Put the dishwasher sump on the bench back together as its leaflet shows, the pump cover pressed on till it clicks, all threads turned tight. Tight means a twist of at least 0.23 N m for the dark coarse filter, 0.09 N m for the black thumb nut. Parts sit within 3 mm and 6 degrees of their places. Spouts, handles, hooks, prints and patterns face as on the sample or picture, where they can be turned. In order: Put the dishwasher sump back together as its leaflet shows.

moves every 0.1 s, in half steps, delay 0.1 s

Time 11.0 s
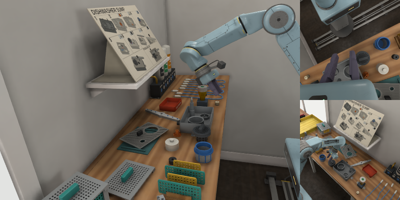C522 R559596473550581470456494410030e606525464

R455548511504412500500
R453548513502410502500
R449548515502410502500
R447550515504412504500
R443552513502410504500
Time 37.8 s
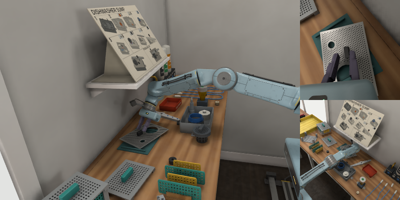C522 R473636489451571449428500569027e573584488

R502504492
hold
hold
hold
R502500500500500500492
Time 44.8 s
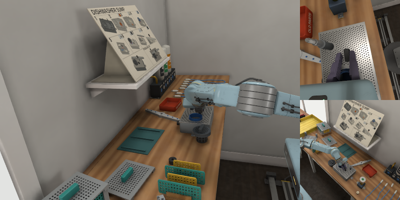C522 R552628512523572565594500466019e570572405

R500466492496500502500
R494472458480502507500
R489486419463504514500
R486494395449506519500e557398511
R485496383439508522500
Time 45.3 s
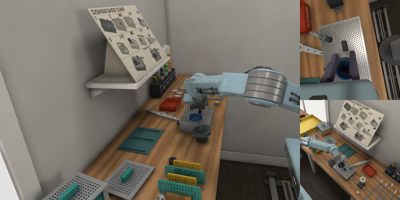C522 R551623500518585549594500465029e579555405

R487494381438510524500
R489496385442508525500
R491498409457506518500
R494498438473504510500
R494500466488502505500
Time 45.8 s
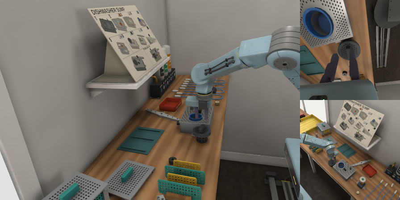C522 R548621471502600504591500458029e593536410

hold
hold
hold
R496514502500498500500
R492528502
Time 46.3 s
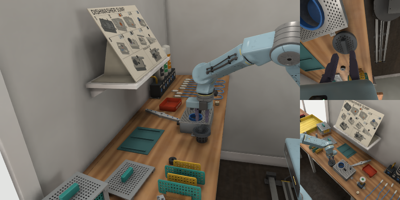C522 R547621469500600500591500458029e593536411

R492536502
R496536502
R498532500
R498526500500498500488
R496514502
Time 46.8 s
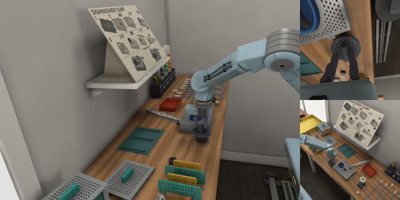C522 R546630469500600500591500459029e588541411

R494504504
hold
hold
R500500500500502500490
hold
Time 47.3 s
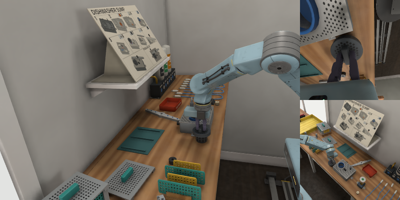C522 R545632469500600500591500459016e588541411

hold
hold
hold
hold
R500480500500498500500
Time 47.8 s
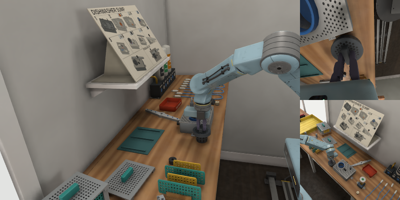C522 R545632469500600500591500459013e588541411

R500460502500492500500
R500452504500462500500
R498454506498430500500
R497456510498416500500
R497462516500412500500
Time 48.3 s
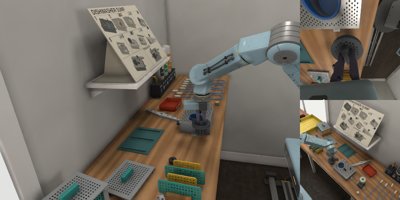C522 R544620471500600500600500503013e594534416

R495470520500412500500
R497474522498412498500
R497476524498412498500
R496480526500412500500
R496484528500412500500
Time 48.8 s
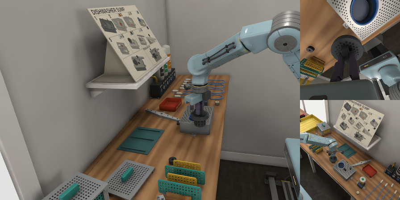C522 R543613477500600500564500576013e598528425

R498486528498414500500
R498488528498414500500
R498492530498412500500
R496494532500410500500
R496496532500412500500
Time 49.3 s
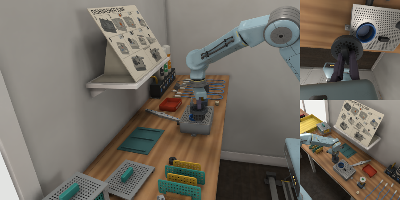C522 R543610485500600500486500599013e599526436

R496496532498414500500
R494498536498414500500
R496502538500412500500
R494506538500416500500
R494510534500428500500
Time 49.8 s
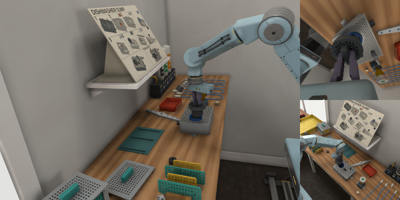C522 R541610495500600500418500557013e599527447

R494510526500448500500
R497506512500472500500
R498502504
R500500500500498500500
hold
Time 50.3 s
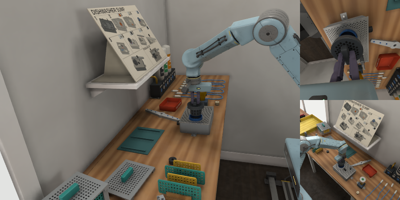C522 R541612498500600499406500535013e598528450

R500498500
R500500500
R500512498
R500526496
R498536496500498500500
R500540498
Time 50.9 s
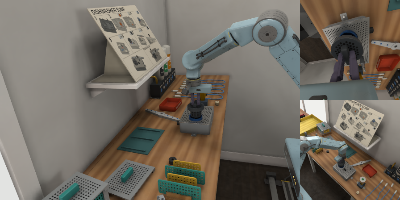C522 R540615498500600499406500535013e596529450

R500540500
R500538500
R500528498e486510495
R500518500500504500500
R502508500500522500500
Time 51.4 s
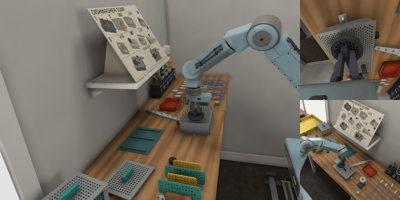C522 R540625498499600499406500534013e592532451

R502504502500544500500
R504504502502572500500
R504504502502592500500
R506504502502602500500
R506504502502604500500
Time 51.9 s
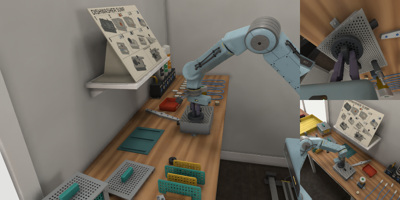C522 R541626498499600499442500582013e590534446

R506504500502604500500
R506504500502604500500
R506504498502602500500
R506504498504604500500
R504502496504604500500
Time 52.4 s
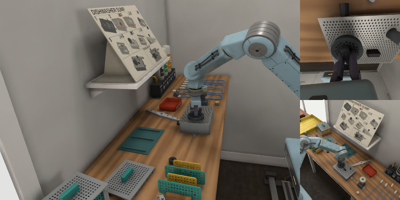C522 R543626499499600500534501594013e586537440

R504502496502606500500
R504502494502604500500
R502502494502602500500
R502502494502604498500
R500502494502602498500
